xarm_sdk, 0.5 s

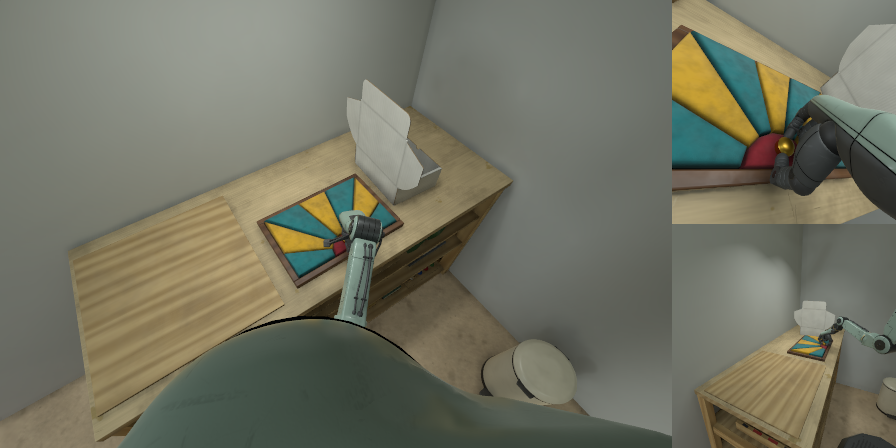R 597 -197 36, 0 1 -100, 99 -15 -1, 14, tips 22 33 129, 24 78 131, 8 54 76, -14 52 68. Base. Camera 100 -20 872, 56 -15 -82, -27 -96 0
arm.set_servo_cartesian([597.0, -197.1, 36.3, -179.7, -0.3, 81.5])
arm.set_gripper_position(101)
arm.move_thumb(22.0, 33.2, 128.9)
arm.move_index(23.9, 77.7, 130.5)
arm.move_middle(7.9, 54.3, 76.0)
arm.move_ring(-13.6, 51.6, 67.8)
base.move(0.0, 0.0, 0.0)

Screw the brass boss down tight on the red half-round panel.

arm.set_servo_cartesian([595.2, -195.6, 36.1, -179.9, 0.1, 47.8])
arm.set_gripper_position(0)
arm.move_thumb(23.6, 42.1, 125.0)
arm.move_index(25.5, 66.7, 125.9)
arm.move_middle(7.9, 53.5, 76.5)
arm.move_ring(-13.6, 50.7, 68.3)
